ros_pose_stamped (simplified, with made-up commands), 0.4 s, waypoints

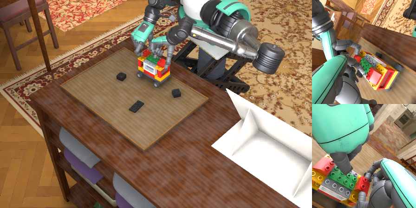R 441 69 937, 0 3 -100, 97 23 1, 16, tips 17 25 106, 17 68 108, 7 45 62, -10 43 56, -22 42 51. L 429 173 961, 31 3 -95, 7 100 6, 49, tips 15 -3 124, 15 -90 125, 6 -44 74, -10 -41 65, -22 -39 60. Base. Camera 1163 1217 1969, -40 -59 -70, -82 57 -1
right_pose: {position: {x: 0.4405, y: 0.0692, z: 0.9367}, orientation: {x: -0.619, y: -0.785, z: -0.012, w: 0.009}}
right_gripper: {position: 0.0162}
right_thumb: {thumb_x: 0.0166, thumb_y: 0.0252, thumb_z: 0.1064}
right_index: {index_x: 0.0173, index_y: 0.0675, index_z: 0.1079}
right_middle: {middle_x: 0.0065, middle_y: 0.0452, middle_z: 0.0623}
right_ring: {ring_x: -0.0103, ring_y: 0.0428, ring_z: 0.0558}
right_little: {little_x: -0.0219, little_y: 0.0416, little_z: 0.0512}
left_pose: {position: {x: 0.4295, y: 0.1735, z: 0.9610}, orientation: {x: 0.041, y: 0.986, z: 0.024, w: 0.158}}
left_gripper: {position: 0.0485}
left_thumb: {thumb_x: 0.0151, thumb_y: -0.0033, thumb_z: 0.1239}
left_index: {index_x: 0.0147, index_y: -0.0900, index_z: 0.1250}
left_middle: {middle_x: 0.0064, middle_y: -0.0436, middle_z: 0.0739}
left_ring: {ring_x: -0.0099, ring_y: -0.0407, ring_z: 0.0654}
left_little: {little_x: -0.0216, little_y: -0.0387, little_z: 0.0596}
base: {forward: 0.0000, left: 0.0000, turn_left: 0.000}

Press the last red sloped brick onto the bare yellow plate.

right_pose: {position: {x: 0.4394, y: 0.0703, z: 0.9335}, orientation: {x: -0.622, y: -0.783, z: -0.012, w: 0.009}}
right_gripper: {position: 0.0011}
right_thumb: {thumb_x: 0.0165, thumb_y: 0.0299, thumb_z: 0.1045}
right_index: {index_x: 0.0184, index_y: 0.0602, index_z: 0.1052}
right_middle: {middle_x: 0.0065, middle_y: 0.0444, middle_z: 0.0628}
right_ring: {ring_x: -0.0104, ring_y: 0.0431, ring_z: 0.0553}
right_little: {little_x: -0.0210, little_y: 0.0403, little_z: 0.0525}
left_pose: {position: {x: 0.4295, y: 0.1735, z: 0.9609}, orientation: {x: 0.045, y: 0.987, z: 0.024, w: 0.151}}
left_gripper: {position: 0.0487}
left_thumb: {thumb_x: 0.0148, thumb_y: -0.0036, thumb_z: 0.1241}
left_index: {index_x: 0.0147, index_y: -0.0902, index_z: 0.1250}
left_middle: {middle_x: 0.0064, middle_y: -0.0437, middle_z: 0.0737}
left_ring: {ring_x: -0.0099, ring_y: -0.0408, ring_z: 0.0646}
left_little: {little_x: -0.0217, little_y: -0.0398, little_z: 0.0582}
base: {forward: 0.0006, left: 0.0001, turn_left: 0.000}
